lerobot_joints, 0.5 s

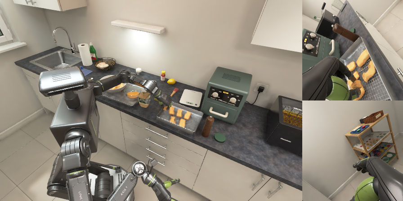R joints 10 61 -19 129 -6 -91 151, 487 -421 109, 90 -4 -43, -4 -100 0, 96, tips 15 -12 123, 21 106 124, 4 106 126, -13 107 121, -27 101 104. L joints 85 39 -75 104 56 -77 26, 557 138 134, 17 26 -95, -85 53 0, 6, tips 15 -30 125, 16 -59 126, 7 -44 73, -10 -41 64, -22 -39 59. Torso joints 432. Base. Camera 290 -697 911, 15 76 -63, 98 -18 1
{"right_j1.pos": 10.3, "right_j2.pos": 60.9, "right_j3.pos": -19.0, "right_j4.pos": 129.1, "right_j5.pos": -6.4, "right_j6.pos": -90.5, "right_j7.pos": 151.0, "right_grip.pos": 100, "right_thumb_x.pos": 15.3, "right_thumb_y.pos": -12.4, "right_thumb_z.pos": 123.0, "right_index_x.pos": 20.9, "right_index_y.pos": 106.2, "right_index_z.pos": 124.0, "right_middle_x.pos": 3.9, "right_middle_y.pos": 106.3, "right_middle_z.pos": 125.5, "right_ring_x.pos": -12.6, "right_ring_y.pos": 106.7, "right_ring_z.pos": 121.5, "right_little_x.pos": -27.3, "right_little_y.pos": 101.2, "right_little_z.pos": 103.9, "left_j1.pos": 85.1, "left_j2.pos": 39.0, "left_j3.pos": -75.5, "left_j4.pos": 103.5, "left_j5.pos": 56.1, "left_j6.pos": -77.5, "left_j7.pos": 26.2, "left_grip.pos": 7, "left_thumb_x.pos": 15.1, "left_thumb_y.pos": -29.9, "left_thumb_z.pos": 124.8, "left_index_x.pos": 15.7, "left_index_y.pos": -58.9, "left_index_z.pos": 126.0, "left_middle_x.pos": 6.7, "left_middle_y.pos": -43.5, "left_middle_z.pos": 73.0, "left_ring_x.pos": -9.6, "left_ring_y.pos": -40.6, "left_ring_z.pos": 64.4, "left_little_x.pos": -21.6, "left_little_y.pos": -38.8, "left_little_z.pos": 58.9, "t1.pos": 432.3, "forward.pos": 0.0, "left.pos": 0.0, "turn_left.pos": 0.0}

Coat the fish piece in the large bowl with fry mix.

{"right_j1.pos": 10.4, "right_j2.pos": 60.9, "right_j3.pos": -19.0, "right_j4.pos": 129.0, "right_j5.pos": -6.4, "right_j6.pos": -90.5, "right_j7.pos": 151.0, "right_grip.pos": 100, "right_thumb_x.pos": 15.1, "right_thumb_y.pos": -13.0, "right_thumb_z.pos": 123.2, "right_index_x.pos": 20.9, "right_index_y.pos": 106.4, "right_index_z.pos": 124.1, "right_middle_x.pos": 3.8, "right_middle_y.pos": 106.5, "right_middle_z.pos": 125.5, "right_ring_x.pos": -12.5, "right_ring_y.pos": 105.8, "right_ring_z.pos": 121.5, "right_little_x.pos": -28.2, "right_little_y.pos": 104.3, "right_little_z.pos": 102.0, "left_j1.pos": 81.8, "left_j2.pos": 39.0, "left_j3.pos": -77.9, "left_j4.pos": 105.0, "left_j5.pos": 50.0, "left_j6.pos": -76.3, "left_j7.pos": 28.5, "left_grip.pos": 0, "left_thumb_x.pos": 14.8, "left_thumb_y.pos": -32.8, "left_thumb_z.pos": 123.6, "left_index_x.pos": 16.0, "left_index_y.pos": -56.4, "left_index_z.pos": 125.4, "left_middle_x.pos": 6.6, "left_middle_y.pos": -43.5, "left_middle_z.pos": 72.2, "left_ring_x.pos": -9.6, "left_ring_y.pos": -40.6, "left_ring_z.pos": 64.4, "left_little_x.pos": -21.5, "left_little_y.pos": -38.8, "left_little_z.pos": 59.0, "t1.pos": 432.3, "forward.pos": 0.0, "left.pos": 0.0, "turn_left.pos": 0.0}
